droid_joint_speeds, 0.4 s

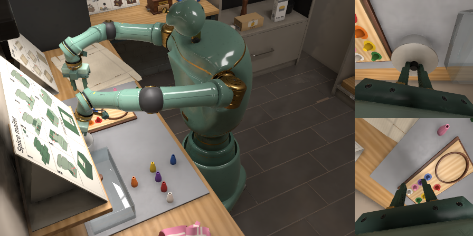R joints 100 45 -76 91 133 -127 30, 561 -262 142, -1 0 -100, -87 50 0, 39. L joints 118 2 -122 67 120 -63 60, 648 -10 83, 32 -12 -94, 34 94 0, 21. Torso joints 226. Base. Camera 729 1056 1084, -33 -66 -67, -89 45 0

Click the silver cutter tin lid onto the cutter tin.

[0.00, 0.00, 0.00, 0.00, 0.00, 0.00, 0.00, 0.64, -0.05, -0.01, -0.01, -0.02, -0.05, 0.04, 0.00, 1.00, 0.000, 0.000, 0.000, 0.000]
